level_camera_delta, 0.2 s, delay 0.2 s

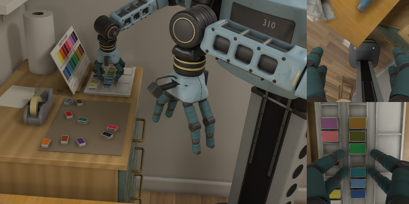R -134 613 1270, 1 95 31, 100 0 -4, 41, tips 19 -28 131, 19 28 131, -19 27 130, -19 -26 130. L 84 419 630, 0 100 0, -59 0 81, 112, tips 19 66 131, 19 -66 131, -19 -66 131, -19 66 131. Base. Camera 1446, 3 49 87, 100 -6 0

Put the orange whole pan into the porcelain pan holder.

R499488499500499500501t500500500i500500500m500501500r500498501 L500500500500500500500 B500500500
